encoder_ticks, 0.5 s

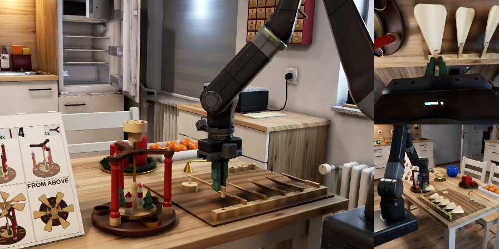R joints -40 39 101 3 42 36, 413 226 89, -5 0 -100, 5 -100 -1, 9. Torso joints 425. Base. Camera -440 918 449, 81 -56 -18, -56 -83 3
1588,2489,3198,2081,2526,2453,9,425,0,0,2048

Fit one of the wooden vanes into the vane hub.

1578,2422,3083,2066,2706,2253,6,425,0,0,2048
